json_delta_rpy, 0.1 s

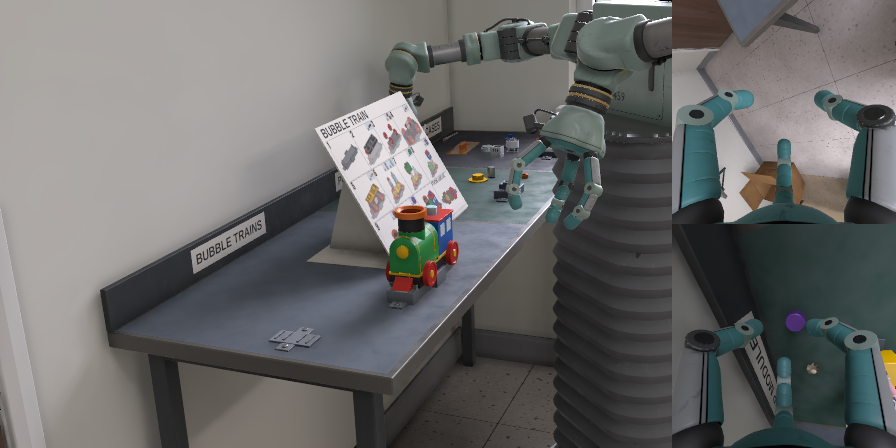R 283 -753 72, 9 -19 -98, -4 98 -20, 52, tips 0 -34 146, 29 17 146, -29 17 146. L 457 298 201, 45 8 -89, -62 -69 -38, 73, tips 0 45 147, 39 -22 146, -39 -22 147. Base. Camera 1082 1353 566, -27 -92 -29, -95 31 -7

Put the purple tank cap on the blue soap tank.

{"right": {"position": {"x": -0.6, "y": 1.2, "z": -10.3}, "rotation": {"roll": 3.2, "pitch": 1.6, "yaw": 0.0}, "grip": 0.36}}
